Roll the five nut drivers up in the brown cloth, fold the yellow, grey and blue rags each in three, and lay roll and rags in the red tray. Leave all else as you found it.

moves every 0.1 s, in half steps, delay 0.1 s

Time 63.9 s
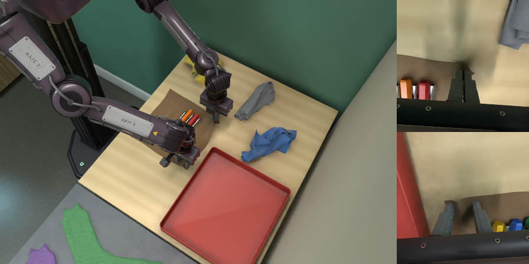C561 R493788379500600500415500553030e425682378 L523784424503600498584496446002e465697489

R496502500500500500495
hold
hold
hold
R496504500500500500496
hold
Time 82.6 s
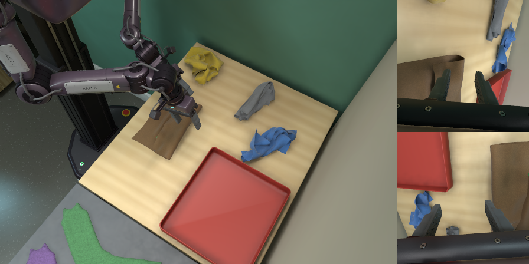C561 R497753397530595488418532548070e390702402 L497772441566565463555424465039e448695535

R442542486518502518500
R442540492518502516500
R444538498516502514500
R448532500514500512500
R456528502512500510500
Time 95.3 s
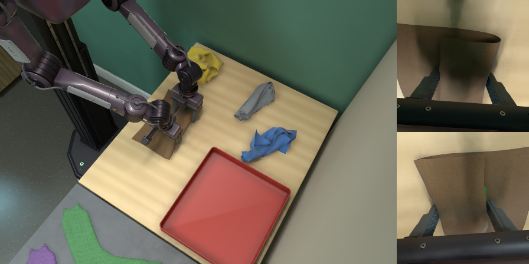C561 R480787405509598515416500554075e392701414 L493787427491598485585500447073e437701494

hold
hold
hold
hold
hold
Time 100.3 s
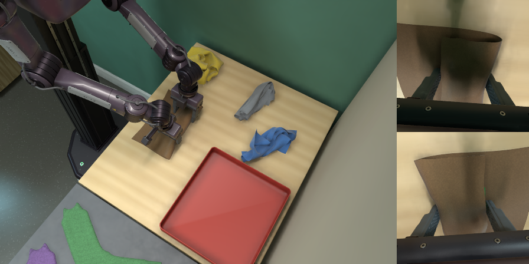C561 R480787405509598515416500554072e392701413 L493787427491598485585500447070e437701494

hold
hold
hold
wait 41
R498498500500500500497 L498498502500500500497
R500498500 L500498500
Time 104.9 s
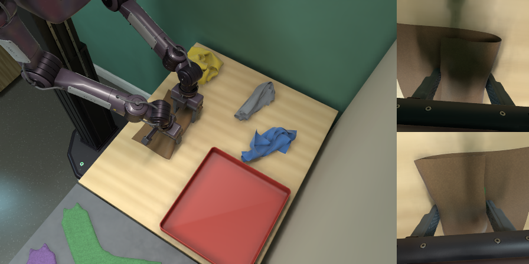C561 R480787405509598515416500554072e392701414 L493787427491598485585500447070e437701494

R500500500500500498504 L500498500500500500505
R500500500 L500498500
R500498500498500500490 L500498498500500500492
R502498500 L502498498
R502498498500500500497 L502500498500500500497
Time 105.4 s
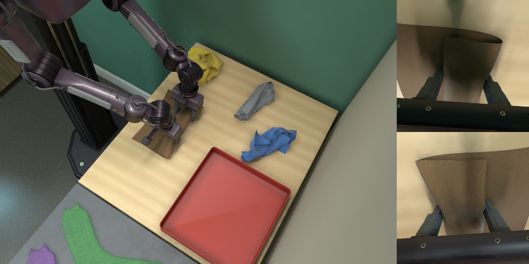C561 R481787405510598515416500554062e392701413 L494787427491598485585500447062e437701493

R502498498 L502500500
L502498500
R500500500
L500498500
hold
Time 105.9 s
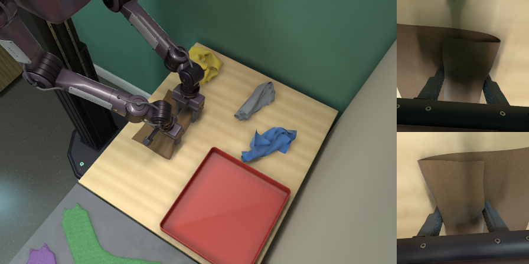C561 R481787405510598515416500554060e393701413 L495787427490598485585500447059e438701493

hold
hold
R500498500500500500495 L500500500500500498496
R500498500500500500490 L500500500500500498490
R502498500 L502498498
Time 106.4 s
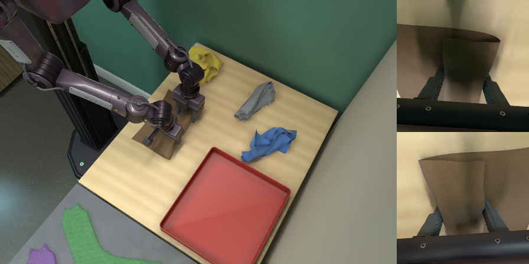C561 R482787405510598515416500554060e393701413 L495787426491599485585500447059e438701493

R502498500500500500490 L502498498500500500490
R502498498500500500490 L502498498
R502498498500500500490 L502498500500500500490
L502498500
R500498500 L500500498
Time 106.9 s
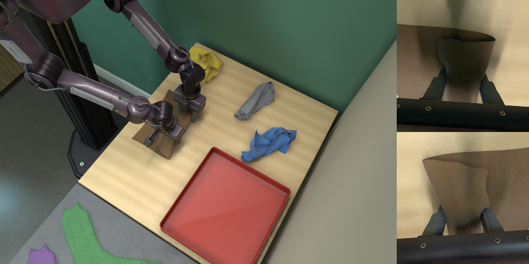C561 R482787404509598515416500554050e394701413 L496787426491599485585500447049e439701492

hold
L500498500
hold
hold
hold
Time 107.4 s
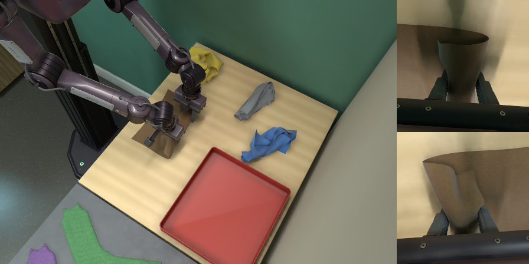C561 R483787404510598515416500554040e394701413 L496787426491599485585500447039e439701492

hold
hold
R498500500500500500491 L498498502500500500492
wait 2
L498500500
hold
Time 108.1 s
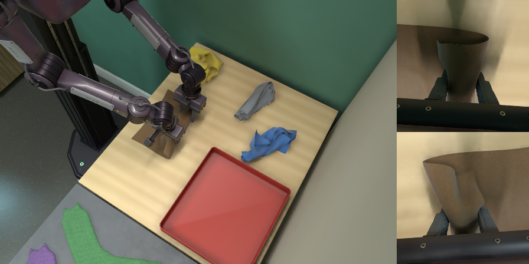C561 R483787404510598515416500554039e394701413 L496787426491599485585500447038e439701492

hold
hold
hold
hold
hold
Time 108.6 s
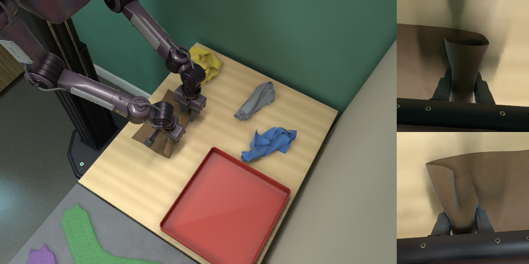C561 R483787404509598515416500554032e394701413 L496787426491599485585500447032e439701492

hold
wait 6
R498498502498500496500 L498498502498500498500
R498498502496500494500 L498498502496500494500
R498500502494500492500 L498498502494500490500
R498500502492500488500 L498498502492500488500
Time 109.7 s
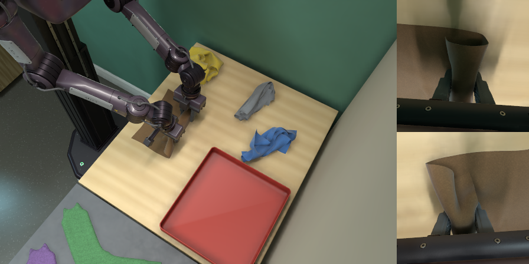C561 R483787404512598513416503554032e393701412 L496787426493598484584497446032e438701493

R498498502490500486500 L500498500490500486500
R498498502490500484500 L500496500490500486500
R498498502490498484500 L500496502490500484500
R498496502490500484500 L498496502490500484500
R498496500490500484500 L498496502490500484500
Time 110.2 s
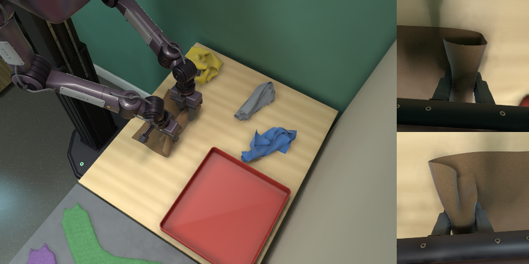C561 R483786404524597505417518552031e385702410 L496786426506597476583482447031e434701499

R498496500490500484500 L498496502488500484500
R498496502490500484500 L498496502488500484500
R498496502490500484500 L498496500490500484500
R496496500490500484500 L498496500490500486500e482496514
R496496502490500484500 L496496502490500486500
